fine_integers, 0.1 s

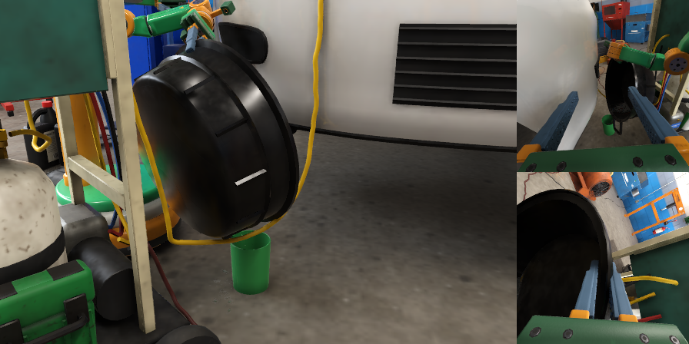R 401 -316 635, 19 -91 -36, -49 -40 77, 14. L 231 137 716, 61 -77 -18, -79 -62 1, 80. Camera 704 -1255 720, -16 93 -34, 99 17 0
40121,-31643,63538,19377,-3889,5253,1368,23064,13686,71639,18548,-8905,15376,8000

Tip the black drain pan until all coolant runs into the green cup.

40464,-31596,63711,19454,-3573,5329,0,23040,13709,71644,18533,-8909,15397,8000
